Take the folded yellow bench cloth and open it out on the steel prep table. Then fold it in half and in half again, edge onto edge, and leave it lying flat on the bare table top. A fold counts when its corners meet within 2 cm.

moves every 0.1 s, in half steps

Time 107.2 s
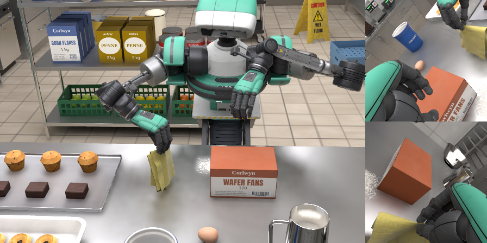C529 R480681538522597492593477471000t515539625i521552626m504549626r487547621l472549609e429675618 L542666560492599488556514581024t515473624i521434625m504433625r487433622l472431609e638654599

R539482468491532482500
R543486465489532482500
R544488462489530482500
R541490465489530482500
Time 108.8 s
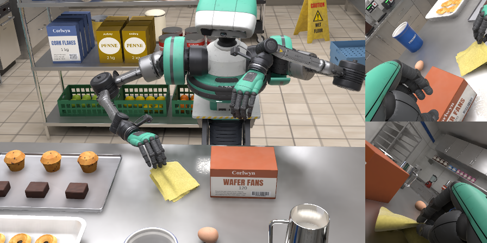C529 R475704548546571446546429447000t515539625i521552626m504550626r487546621l472549609e414686663 L542666560492599489556514581024t515473624i521434625m504433625r487433622l472431609e638654599

R457540550497502495500
R452532555
R457524550
R468516537
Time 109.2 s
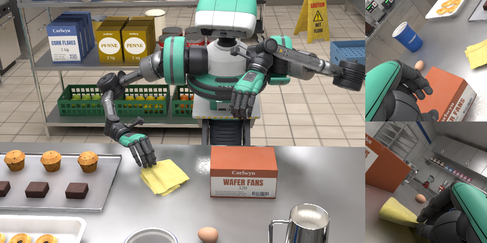C529 R466709558547569445545428447000t515539625i521552626m504550626r487546621l472549609e418693677 L542666560492599488556514581024t515473624i521434625m504433625r487433622l472431609e638654599

R484508518
hold
hold
hold
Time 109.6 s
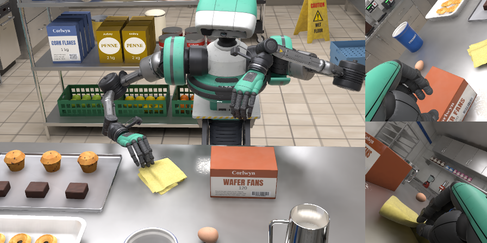C529 R465710560547569445545428447000t515539625i521552626m504550626r487546621l472549609e419694680 L542666560492599488556514581024t515473624i521434625m504433625r487433622l472431609e638654599

hold
R500500500
R501502498t501510496i500495498m500498498r500503501l500502500
R503506497t501500499i500505500m500507500r499512501l499510501
R503506497t500488500i500517501m500519501r500517501l499517501
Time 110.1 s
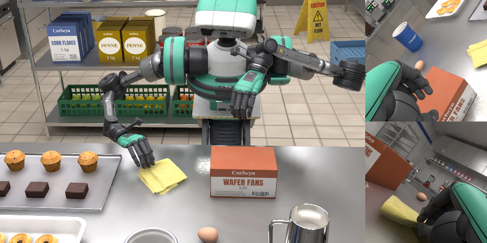C529 R466711559547569446545428447000t515539624i521554626m504553626r487553622l471554610e419694679 L542666560492599488556514581024t515473624i521434625m504433625r487433622l472431609e638654599

R503502497t500485500i500515500m500515500r500516500l500518500
Rt500485500i500513499m500514499r501509499l501510499
R499498502t500493500i500505499m500506499r500508500l501507499
R490494511l501505499
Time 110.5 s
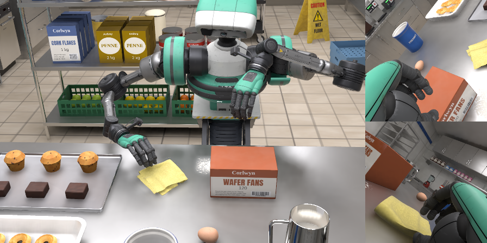C529 R466711559547569446545428447030t515524624i521569625m504569625r487567622l472569609e419694679 L542666560492599488556514581024t515473624i521434625m504433625r487433622l472431609e638654599

R482484521m500501500r500504500
R481452523
R482424521
R491442513
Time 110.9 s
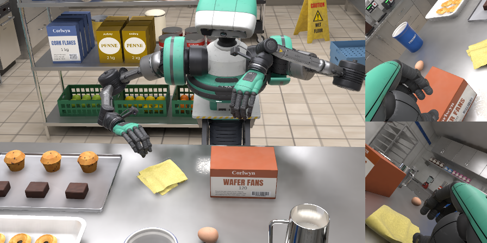C529 R462702564547569446545428447031t515524624i521570625m504570625r487570621l473572609e418691684 L542666560492599488556514581024t515473624i521434625m504433625r487433622l472431609e638654599

R497478505
hold
hold
hold
R500500500
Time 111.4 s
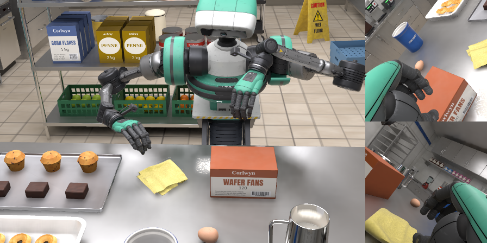C529 R462699564547569446545428447031t515524624i521570625m504570625r487570621l473572609e418690684 L542666560492599488556514581024t515473624i521434625m504433625r487433622l472431609e638654599

R507500488500500502500t500498500i500502500m500502500r500502500l500502500
R519498467503498505500
R521498460506496507500
R517498467505496505500
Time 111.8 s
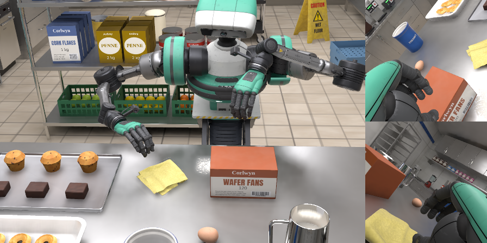C529 R465699559546572448548431446034t515523624i521571625m504571625r487571621l473574609e414684677 L542666560492599488556514582024t515473624i521434625m504433625r487433622l472431609e638654599

R513498476503498503500
R512498481503498503500
R514498482
R516498480503498503500
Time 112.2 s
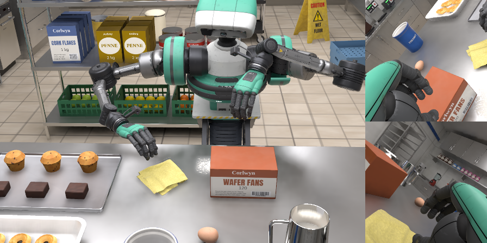C529 R468699554545574451550433446034t515522624i521572625m504571625r487572621l473574609e412678670 L542666560492599488556514581024t515473624i521434625m504433625r487433622l472431609e638654599

R511500479503498503500
R509500477503498503500
R511498479503498503500
R516496471503496503500
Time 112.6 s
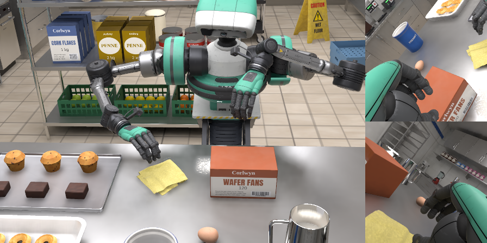C529 R470699549544577453553436445034t515522624i521572625m504571625r487572621l473574609e411673664 L542666560492599488556514581024t515473624i521434625m504433625r487433622l472431609e638654599

R525498461505494505500
R531496451506494507500e520554438
R531496449506496509500e523544435
R525498459512496516500
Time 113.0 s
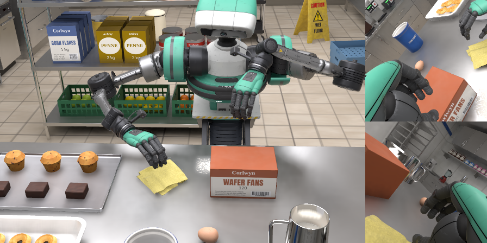C529 R475699540542581459558441444034t515522624i521572625m504571625r487572621l473574609e415683651 L542666560492599488556514581024t515473624i521434625m504433625r487433622l472431609e638654599

R520500470520496522500
R514502480523498527500
R509502485524500529500
R506502490523500527500
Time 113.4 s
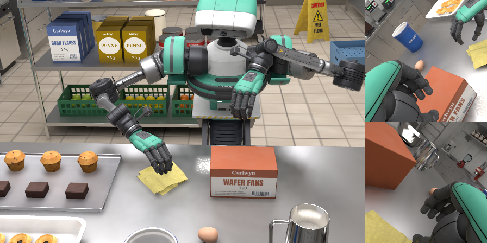C529 R477700536527593474568462437034t515522624i521572625m504571625r487572621l473574609e418682638 L542666560492599488556514582024t515473624i521434625m504433625r487433622l472431609e638654599

R506504492523500527500
R506506492523500527500e528496446
R506506490525500527500
R506512490525500527500
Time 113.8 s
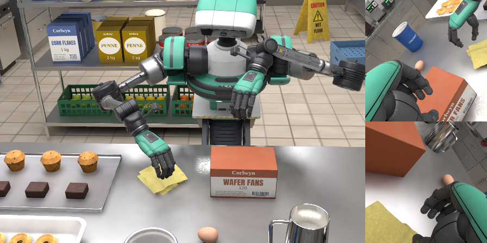C529 R478702535509599492573488433034t515522624i521572625m504571625r487572621l473574609e424680627 L542666560492599488556514581024t515473624i521434625m504433625r487433622l472431609e638654599

R508516490523500527500
R508528490518500524500
R508536490513500518500
R505526495507500511500
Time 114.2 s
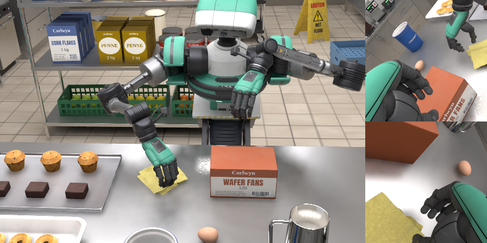C529 R479708533492599507573510432034t515522624i521572625m504571625r487572621l473574609e431679618 L542666560492599488556514581024t515473624i521434625m504433625r487433622l472431609e638654599

R502510500503500503500
hold
hold
R498500500
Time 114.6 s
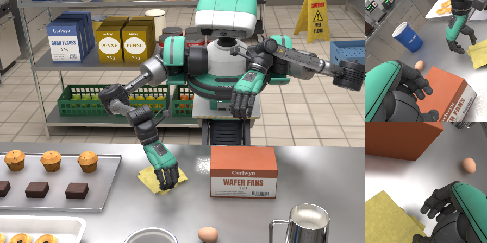C529 R479709533490599508573512433034t515522624i521572625m504571625r487572621l473574609e431679617 L542666560492599488556514581024t515473624i521434625m504433625r487433622l472431609e638654599

R496504501
R494506501
R496510501
R498510500
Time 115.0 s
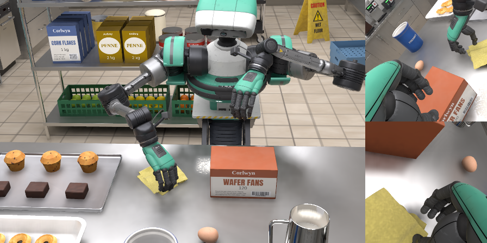C529 R478711533491599508573512433034t515522624i521572625m504571625r487572621l473574609e431679617 L542666560492599488556514581024t515473624i521434625m504433625r487433622l472431609e638654599

R500512502
R500512502
R500510500
R500508500
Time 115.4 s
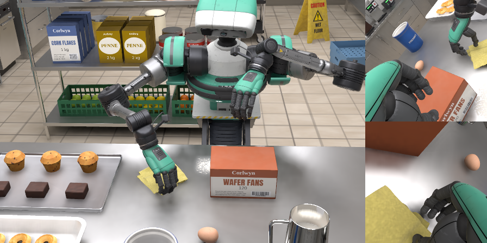C529 R478713533491599508573512433034t515522624i521572625m504571625r487572621l473574609e431680618 L542666560492599488556514581024t515473624i521434625m504433625r487433622l472431609e638654599

R500508500
R500508500
R500508500
R502506501
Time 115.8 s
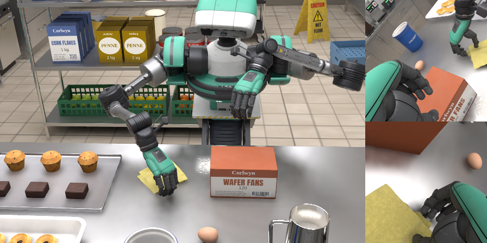C529 R478715533491599508573512433034t515522624i521572625m504571625r487572621l473574609e431681618 L542666560492599488556514581024t515473624i521434625m504433625r487433622l472431609e638654599

R500506502
R500506500
R500506500
R500498500
hold
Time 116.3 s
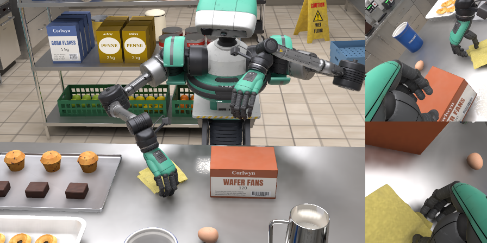C529 R478716533491599508573512433034t515522624i521571625m504571625r487572621l473574609e431681618 L542666560492599488556514581024t515473624i521434625m504433625r487433622l472431609e638654599

hold
hold
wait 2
R500500500t500506500i500496500m500495500r500495500l500494500
hold
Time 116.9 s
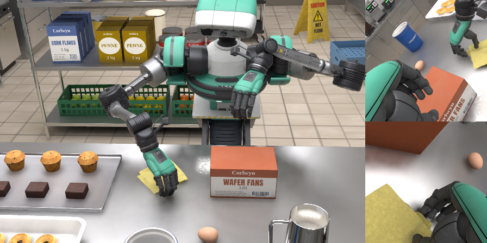C529 R478715533491599508573512433033t515523624i521571625m504571625r487571621l473573609e431681618 L542666560492599488556514581024t515473624i521434625m504433625r487433622l472431609e638654599

Ri500495500m500495500r500495500
Rt500503500i500496500m500496500r500497500l500497500
Rt500504499i500498500m500499500r500495500l500496500
Rt500504499i500499500m500499500r500495500l500495500
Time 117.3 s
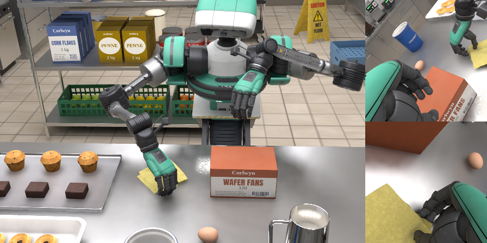C529 R478716533491599508573512433022t515529624i521565625m504565625r487565622l472567609e431681618 L542666560492599488556514581024t515473624i521434625m504433625r487433622l472431609e638654599

Rt500504499i500499500m500499500
Rr500498500
R500500502r500499500l500499500
Rt500501500i500499500r500499500l500499500
R498500500t500501500m500499500r500499500
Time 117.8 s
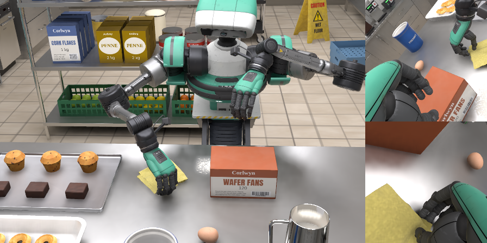C529 R478716533491599508573512433017t515533623i521565625m504564625r487561621l472563609e431681618 L542666560492599488556514581024t515473624i521434625m504433625r487433622l472431609e638654599

Rr500499500l500499500
R500500500r500499500l500499500
Rt500499501r500499500
Rr500499500l500499500
Rr500499500
Ri500499500m500499500r500499500l500498500
Rr500499500
Rr500499500
R500494500r500500501l500501500
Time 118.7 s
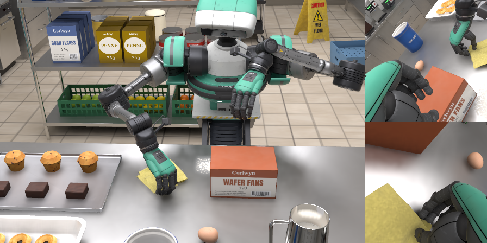C529 R478716533491599508573512433016t515532624i521563625m504562625r487558621l472560609e431681618 L542666560492599488556514581024t515473624i521434625m504433625r487433622l472431609e638654599

R500486500t500496500i500503500m500503500r500505500l500506501
R503474503500500498500t500493500i500506500m500506500r500510500l500510501
R506464507497502495500t500492500i500506500m500507500l500510500
R509464520491504490500r500508500l500508500
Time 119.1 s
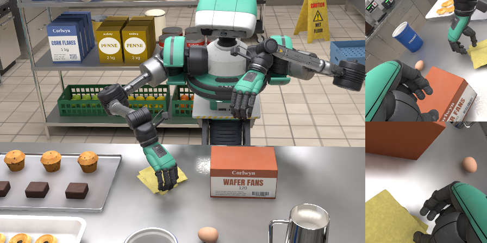C529 R479710534493600506572509432028t515525624i521568625m504568625r487567622l472569609e430680619 L542666560492599489556514581024t515473624i521434625m504433625r487433622l472431609e638654599

R512474540488506486500i500502500
R518488555488508486500
R522498554491506488500
R520506540494504493500
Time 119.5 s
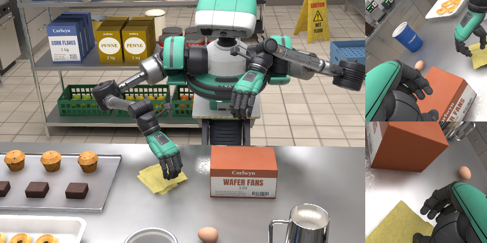C529 R483708544502600498569497428031t515524624i521570625m504570625r487570622l472573610e423680629 L542666560492599488556514581024t515473624i521434625m504433625r487433622l472431609e638654599

R511508520
R505506505500500498500
hold
hold
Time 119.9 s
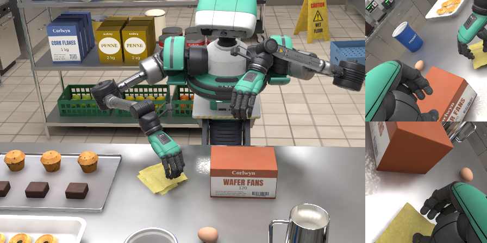C529 R485709545503600497569496428031t515524624i521570625m504570625r487570622l472573610e421681631 L542666560492599489556514582024t515473624i521434625m504433625r487433622l472431609e638654599

hold
hold
R499500502
R495504505500498502500
R495506505
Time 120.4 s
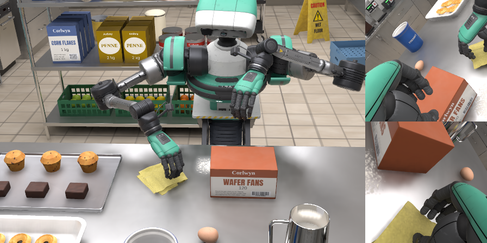C529 R484709546502600498570497428031t515524624i521570625m504570625r487570622l472573610e421681632 L542666560492599488556514581024t515473624i521434625m504433625r487433622l472431609e638654599

R497510503500498500500
R500510500
R500512500
R500510502
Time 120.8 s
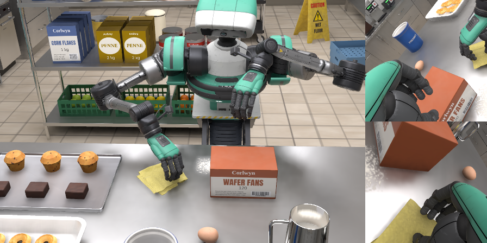C529 R484712546502600498570497429031t515524624i521570625m504570625r487570622l472573610e421681632 L542666560492599488556514581024t515473624i521434625m504433625r487433622l472431609e638654599

R500508502
R500506500
R500506500
R500506500
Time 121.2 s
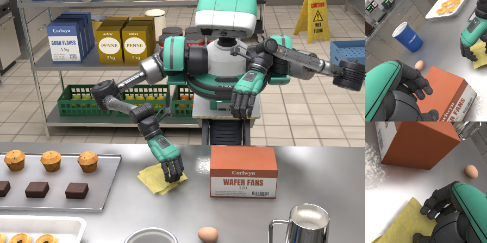C529 R484713546502600498570497429031t515524624i521570625m504570625r487570622l472573610e421682633 L542666560492599488556514581024t515473624i521434625m504433625r487433622l472431609e638654599

R500506500
R500506500
R500506500
R500506500
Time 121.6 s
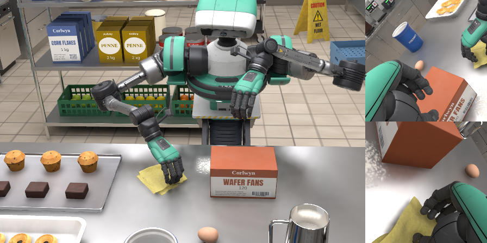C529 R484715546502600497570497429031t515524624i521570625m504570625r487570622l472573610e421682633 L542666560492599488556514581024t515473624i521434625m504433625r487433622l472431609e638654599

R500508502
R500508502
R500508500
R500498500t500499500
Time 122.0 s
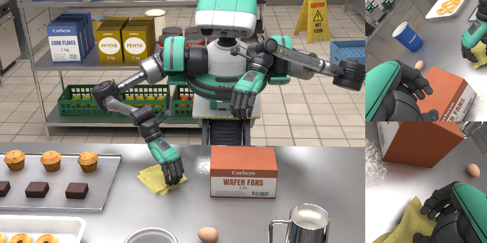C529 R484716546502600497570496429030t515524624i521570625m504570625r487570622l472573610e421683633 L542666560492599488556514581024t515473624i521434625m504433625r487433622l472431609e638654599

hold
R500500500
hold
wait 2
R500502500502500501500t500504500i500496500m500495500r500495500l500495500
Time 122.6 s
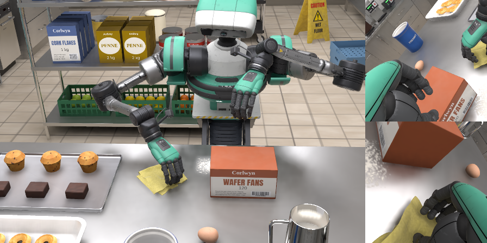C529 R484715546502600497570497429031t515524624i521570625m504570625r487570622l472573610e421682633 L542666560492599488556514581024t515473624i521434625m504433625r487433622l472431609e638654599

R500502500505500503500
R502502500503500503500t500504500i500495500m500495500r500495500l501495500
Rt500504500i500496500m500497500r500497500l501497500
R500502500500500502500i500498500m500499500r500495500l500495500
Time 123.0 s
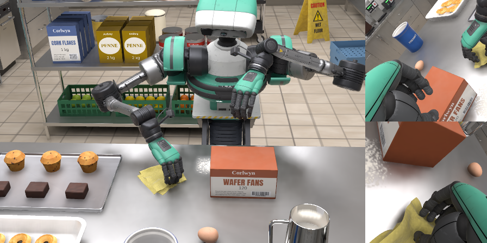C529 R484715546500600500570499429022t515528624i521565625m504564625r487565622l473567610e422682632 L542666560492599488556514581024t515473624i521434625m504433625r487433622l472431609e638654599

R500502500502500501500t501508498i500496499m500498499r500495500l500494500
Rt501512497i500494498m500497499r500495500
Rm500497499
hold
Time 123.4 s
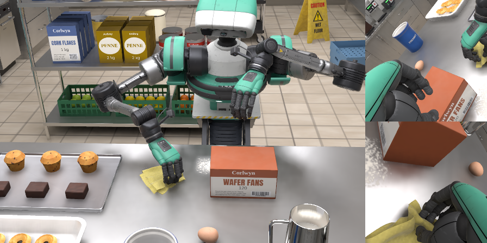C529 R484716546500600501570501429010t516536623i521561624m504562624r487559622l472561610e422683631 L542666560492599488556514581024t515473624i521434625m504433625r487433622l472431609e638654599

R500500500m500498500r500499500l500499500
Rt500503499i500498500r500499500
Rt500501500r500498500l500498500
Rt500499500i500499500m500499500
Rt500500501
R500500500t500503500i500498500m500498500
R500498500t500504499r500499500
Rt500504499i500497500m500498500l500499500
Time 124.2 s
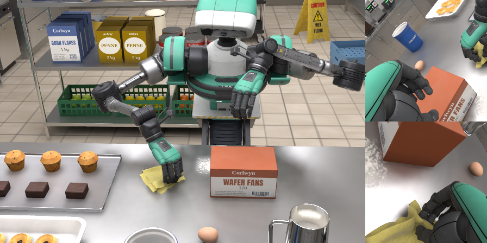C529 R484715546500600501570501429009t516536623i521560625m504560625r487557622l472559610e422682631 L542666560492599488556514581024t515473624i521434625m504433625r487433622l472431609e638654599

R500498500t500505498i500496499m500497499r500498500l500498500
hold
R500498500t500505499
hold
R500496500m500498500
R500488500r500499500l500499500
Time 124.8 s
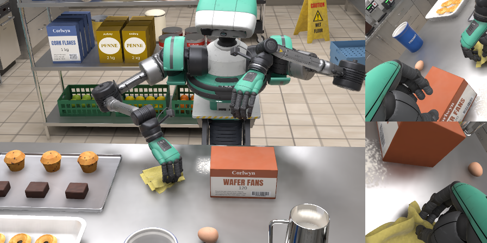C529 R484715546500600501570501429008t516537623i521559625m504559625r487555622l472557610e422682631 L542666560492599488556514581024t515473624i521434625m504433625r487433622l472431609e638654599

R500480502
R500468502i500497499m500497499
R498460500r500499500
R500460500
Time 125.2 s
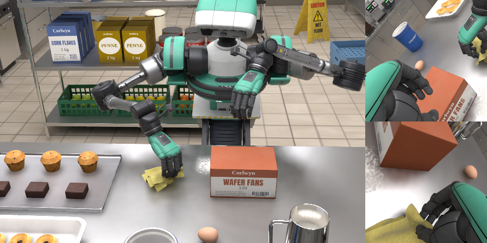C529 R484709546500600501570500429007t516537623i521558624m504559625r487555622l472556610e422681630 L542666560492599488556514581024t515473624i521434625m504433625r487433622l472431609e638654599

R500468500t500505498
R500480500
hold
hold
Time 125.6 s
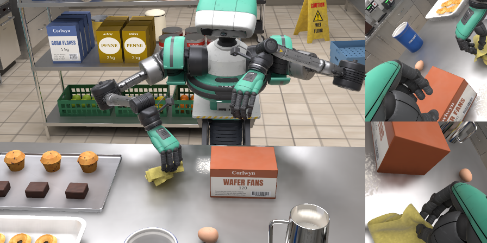C529 R484704546500600501570500429005t516538623i521558624m504558625r487554622l472556610e422680629 L542666560492599488556514581024t515473624i521434625m504433625r487433622l472431609e638654599

hold
hold
hold
hold
hold
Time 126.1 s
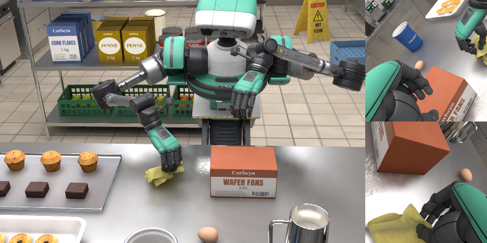C529 R484704546500600501570501429005t516538623i521558624m504558625r487554622l472556610e422680629 L542666560492599488556514581024t515473624i521434625m504433625r487433622l472431609e638654599

R509506494503490505500
R519512487509480512500
R529522483510472514500
R530528480507470511500
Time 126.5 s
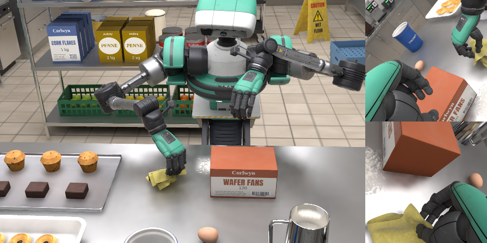C529 R487707544493600505578509438005t516538623i521558624m504558625r487554622l472556610e427680622 L542666560492599488556514581024t515473624i521434625m504433625r487433622l472431609e638654599

R527532483503472503500
R519530487497476497500
R513526493496482493500
R508520498496488493500
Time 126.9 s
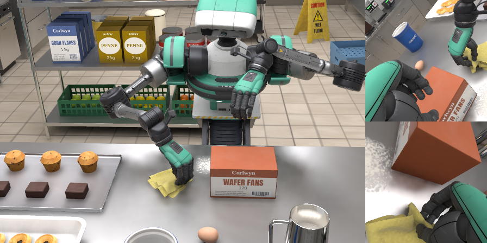C529 R491714541493600504588508453005t516538623i521558624m504558625r487554622l472556610e432683618 L542666560492599488556514581024t515473624i521434625m504433625r487433622l472431609e638654599

R504512499497494495500
R502508500
hold
hold
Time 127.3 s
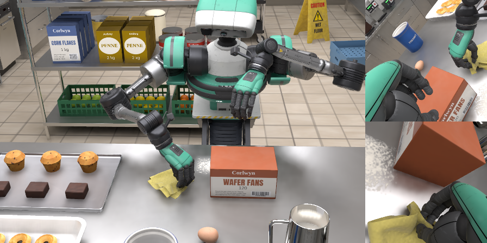C529 R492715541495600502590505456005t516538623i521558625m504558625r487554622l472556610e432684619 L542666560492599488556514581024t515473624i521434625m504433625r487433622l472431609e638654599

Ri500497500
hold
Rt499498500i500502500m500503500r500505500l499505500
Rt499488502i500511501m500511501r500515500l499511501
Rt499481502i500517501m500515501r500519500l499516500
Rt499481501i500516500m500516500r500513500l501513500
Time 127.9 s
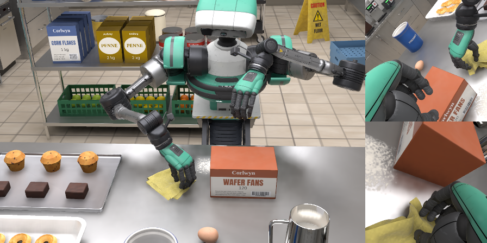C529 R492715541495600502590505456028t515526624i521569626m504568625r487569622l471569610e432684619 L542666560492599488556514581024t515473624i521434625m504433625r487433622l472431609e638654599

Ri500513499m500513500r500510500l502510499
Rt500495500i500509499m500510500l501507499
Rt500499500i500506500
hold
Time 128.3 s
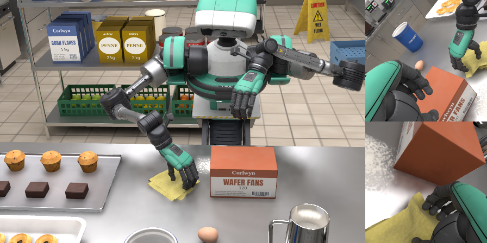C529 R492715541496600502590505456047t515518624i521580625m504579625r487576622l472578609e432684619 L542666560492599488556514581024t515473624i521434625m504433625r487433622l472431609e638654599

Rt500503500i500503501m500504501r500498500l500499500
Rt501508499i500498500m500500501
R502502500t501511499i500495500m500498500
Rm500497500
Ri500496500l500499500
